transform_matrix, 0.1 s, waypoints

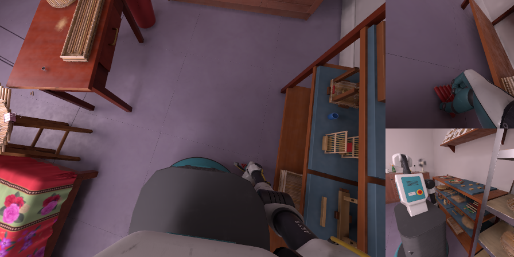R 242 -334 16, -20 1 -98, 74 -65 -15, 4, tips 17 20 127, 20 41 64, 6 36 73, -13 104 122, -19 34 63. Base. Camera 285 7 1018, 21 8 -97, 10 -99 -6
matrix: 0.641 0.743 -0.195 0.242 0.758 -0.652 0.009 -0.334 -0.121 -0.154 -0.981 0.016; gripper: 0.004; thumb: 0.017 0.020 0.127; index: 0.020 0.041 0.064; middle: 0.006 0.036 0.073; ring: -0.013 0.104 0.122; little: -0.019 0.034 0.063
base: 0.000 0.000 0.000

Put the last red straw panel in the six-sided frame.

matrix: 0.633 0.746 -0.206 0.241 0.764 -0.646 0.010 -0.333 -0.125 -0.164 -0.979 0.016; gripper: 0.000; thumb: 0.020 0.038 0.127; middle: 0.006 0.034 0.074; ring: -0.012 0.102 0.123; little: -0.019 0.033 0.062
